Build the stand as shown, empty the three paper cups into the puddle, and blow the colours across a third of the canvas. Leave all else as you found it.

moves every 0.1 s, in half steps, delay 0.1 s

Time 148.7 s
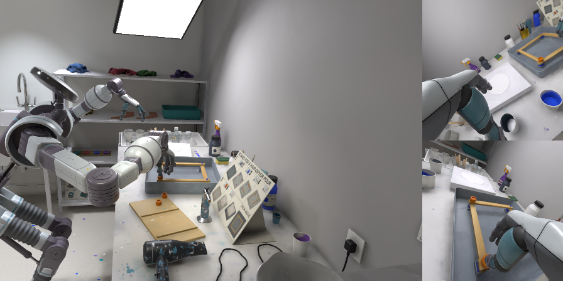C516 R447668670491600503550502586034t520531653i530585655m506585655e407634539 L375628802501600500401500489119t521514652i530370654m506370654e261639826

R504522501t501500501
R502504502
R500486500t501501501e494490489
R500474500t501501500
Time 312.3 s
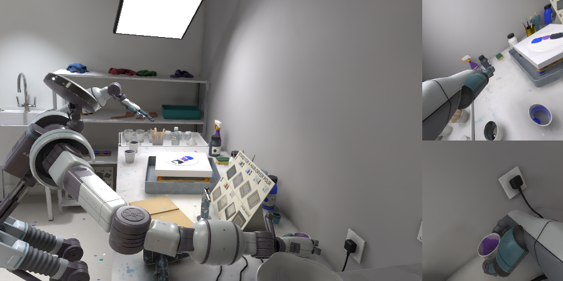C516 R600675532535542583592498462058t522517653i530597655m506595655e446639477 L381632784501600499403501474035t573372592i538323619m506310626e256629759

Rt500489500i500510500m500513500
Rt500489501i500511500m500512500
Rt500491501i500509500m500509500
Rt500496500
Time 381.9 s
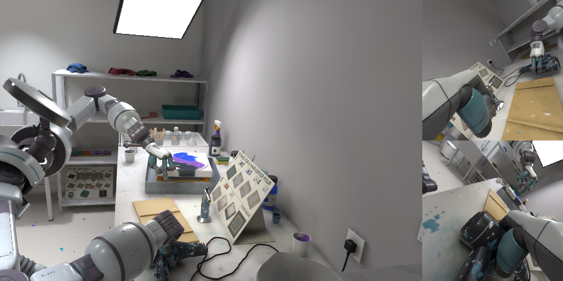C516 R475683509523595520477486596060t519517652i529597654m506597654e400636390 L458647603529594482419534547000t530446600i526440654m509446593e346580708

Rt507546489i500469493
R500498500500500500500
hold
hold
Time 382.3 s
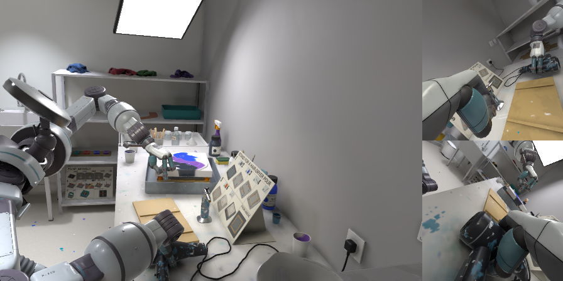C516 R475683509523595519477486596060t519516653i530597654m506597654e400636390 L458647603529594482419534547000t530446600i526440654m509446593e346580708

hold
R500498500500500500500
hold
hold
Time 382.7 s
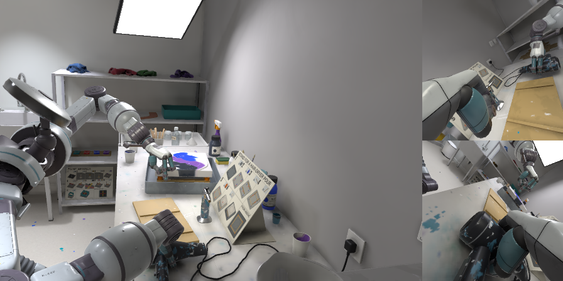C516 R475683509524595519477487596060t520516653i530597654m506597654e400636390 L458647603529594482419534547000t530446600i526440654m509446593e346580708

hold
Rt506544490i500471493
R500500500t503522498i500486498m500492499
Rt499500500i499500500m500499500
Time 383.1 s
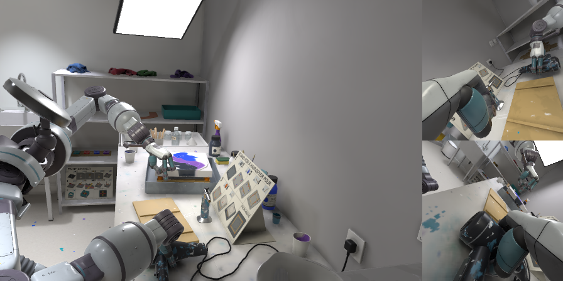C516 R475683509524595519477487596060t520516653i530597654m506597655e400636390 L458647603529594482419534547000t530446600i526440654m509446593e346580708

Rt500499500i499500500m500501500
Ri499500500
Rt501500500i500501500m500501500
Rt501499500m500501500
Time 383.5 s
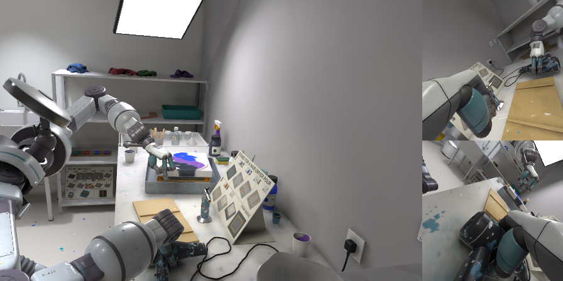C516 R475683510524595519477487596065t519514653i530600654m506599655e400636390 L458647603529594482419534547000t530446600i526440654m509446593e346580708

Rt501495500i500504500m500505500
Rt502492500i500508500m500509499
Rt503489500i500513500m500512499
Rt503486500i500512500m500511500
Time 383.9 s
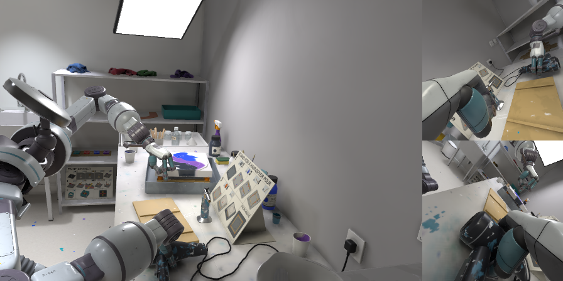C516 R475683509524595519477487596072t519511653i530604655m506603655e400636390 L458647603529594482419534547000t530446600i526440654m509446593e346580708

Rt503486500i500507500
Ri500501500
hold
Rt502497500
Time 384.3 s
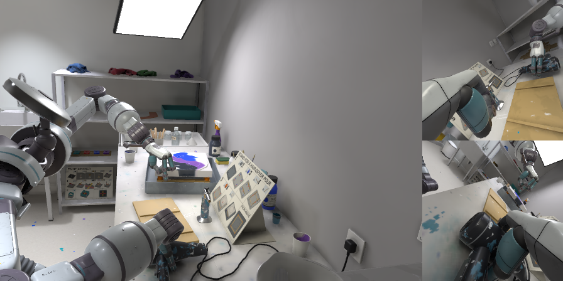C516 R475682510524595519477487596097t521497653i530615655m506614655e400636390 L458647603529594482419534547000t530446600i526440654m509446593e346580708

R497496496502500502500t502499500 L497494507500494500500
R494484493505500503500t502500500 L492484518500488500500
R490462490t502502500 L487472533500480502500
R485444489t501503501 L481462545500472502500
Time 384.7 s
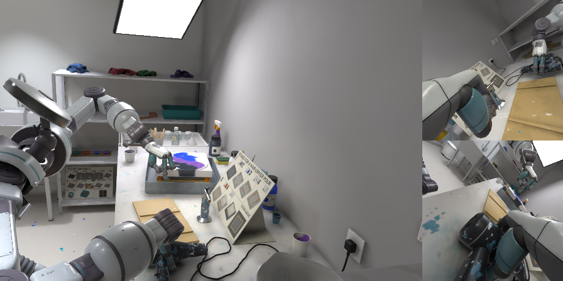C516 R475680509522595520477485596098t522496653i530614655m506614655e398634389 L457645605530594483416534542000t530446600i526440654m509446593e341582710

R483432487t500504501 L478458550500468502500
R485428489t499504500 L478458552501466504500
R490422490 L480458551501466504500
R497414495t499502500e506474501 L480456549503468504500
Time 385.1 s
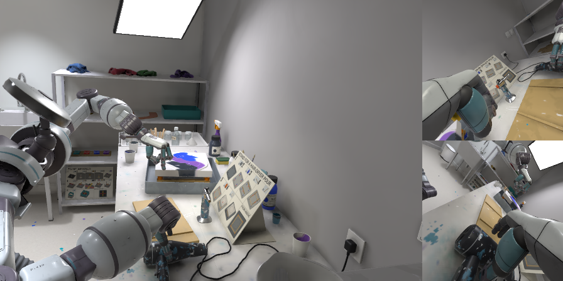C516 R471665506523595521477485596093t523501653i530614655m506614655e396630388 L452636617531595490408532521000t530446600i526440654m509446593e332585712

R500416500e513474505 L480456551503468504500
R500432502 L480456551501466504500
R500458500 L480458551501466504500
L480458549503466504500
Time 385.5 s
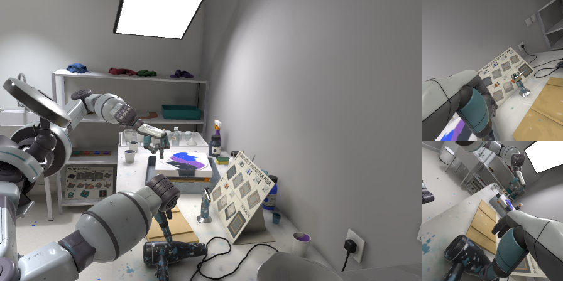C516 R471649506523595521477485596092t522502654i530614655m506614655e398626388 L448627628530595497405530498000t530446600i526440654m509446593e326586713

R500498500 L482456549503466505500
L482456551503466505500
L483462544501470504500
R500500500 L485470536500476502500e497492496
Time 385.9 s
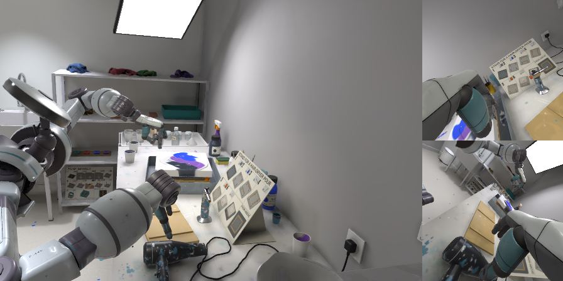C516 R471648506522595521477485596092t522502654i530614655m506614655e398626388 L444619637527596504406527478000t530446600i526440654m509446593e323584712

L492480522502486502500
L498492511502494502500
L500498502
hold
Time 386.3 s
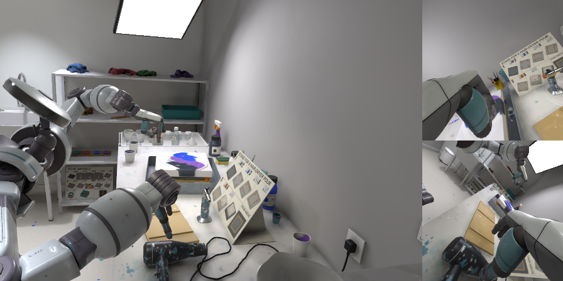C516 R471648506522595521477485596092t522502654i530614655m506614655e398626388 L442614643526596507409527467000t530446600i526440654m509446593e322584712

hold
hold
hold
L502502500
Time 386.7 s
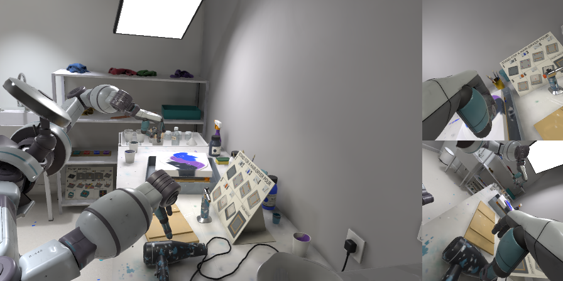C516 R471648506522595521477485596092t522502654i530614655m506614655e398626388 L442614643525596508409527468000t530446600i526440654m509446593e323583712

hold
hold
hold
Lt500499503i499494502m500500501
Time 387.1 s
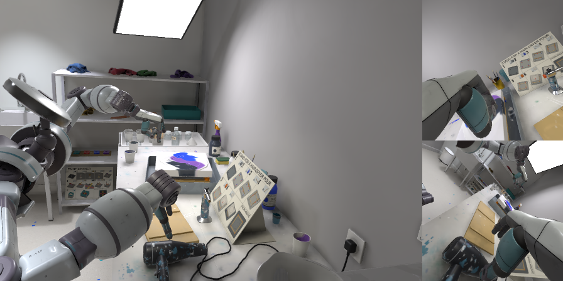C516 R471648506522595521477485596092t522502654i530614655m506614655e398626388 L442614643525596508409527468000t530446600i526440654m509446593e323583712

Lt498502523i498482505m499498516
Lt495524547i498454504m498479544
Lt493553549i501440499m497451557
Lt493564529i504453497m498437543
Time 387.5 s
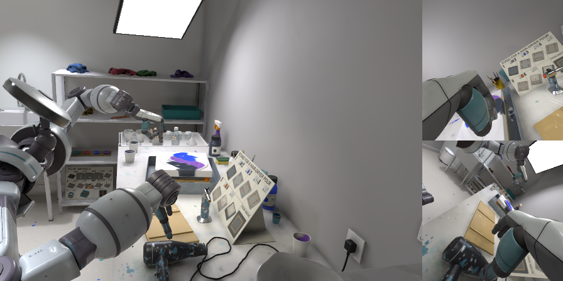C516 R471648506522595521477485596092t522502654i530614655m506614655e398626388 L442614643525596508409527468009t527455634i524413659m507438624e323583712

Lt496547508i504474497m499450519
Li504484496m500473502
Lt500507499m500483500
Lt500502499i502493498
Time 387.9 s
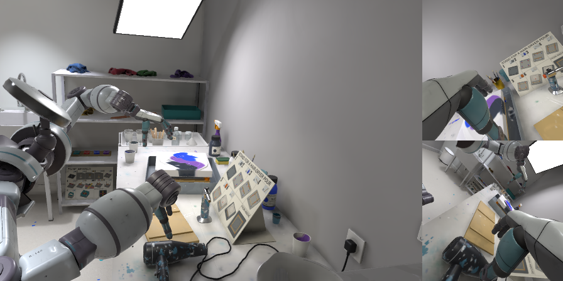C516 R471648506522595521477485596092t522502654i530614655m506614655e398626388 L442614643525596508409527468115t521512652i529374655m506379654e323583712

hold
hold
hold
hold
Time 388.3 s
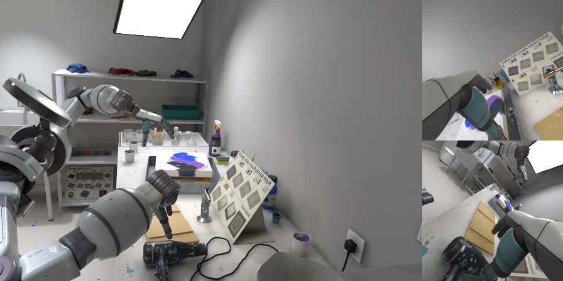C516 R471648506522595521477485596092t522502654i530614655m506614655e398626388 L442614643525596508409527468119t521514652i530370653m505370655e323583712

hold
hold
hold
hold
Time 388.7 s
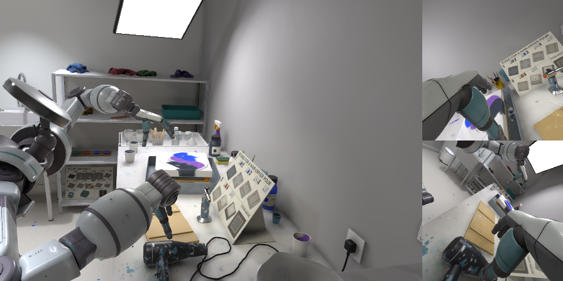C516 R471648506522595521477485596092t522502654i530614655m506614655e398626388 L442614643525596508409527468119t521514652i530370653m505370655e323583712

hold
hold
hold
hold
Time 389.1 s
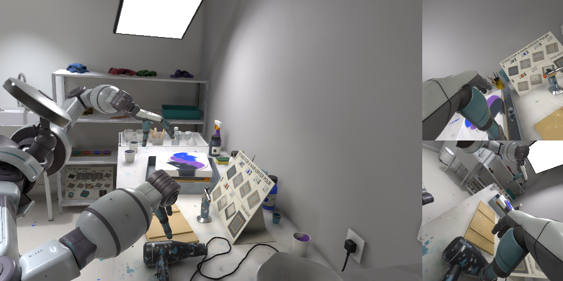C516 R471648506522595521477485596092t522502654i530614655m506614655e398626388 L442614643525596508409527468119t521514652i530370653m505370655e323583712

hold
hold
hold
hold
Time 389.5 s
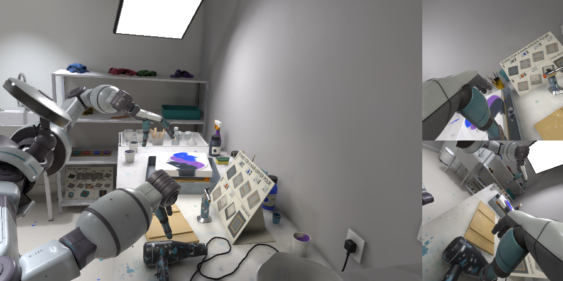C516 R471648506522595521477485596092t522502654i530614655m506614655e398626388 L442614643525596508409527468119t521514652i530370653m505370655e323583712

done
